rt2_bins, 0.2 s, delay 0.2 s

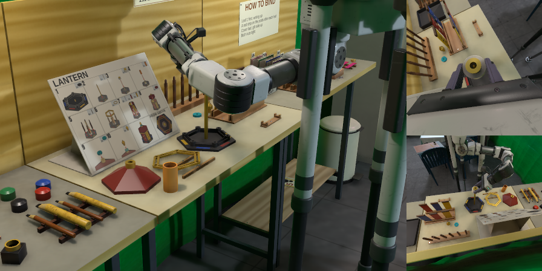R 560 186 223, 12 -70 -70, -99 -17 0, 47. Base. Camera -784 1062 677, 78 -50 -38, -54 -84 0

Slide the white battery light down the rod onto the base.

0 128 128 107 128 128 128 168 128 128 128
